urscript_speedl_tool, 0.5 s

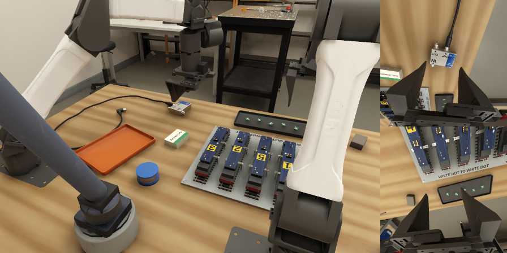R 279 275 516, -5 100 -2, -91 -4 41, 75. L -34 331 707, 3 100 2, 52 -3 85, 75. Camera 393, 0 54 84, 100 1 0

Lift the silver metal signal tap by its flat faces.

speedl(in_tool([0.000, 0.000, 0.000, 0.00, 0.00, 0.00]), a=5) # right
rq_move(0) # right
speedl(in_tool([-0.013, -0.001, 0.007, 0.01, 0.00, 0.07]), a=5) # left
rq_move(0) # left
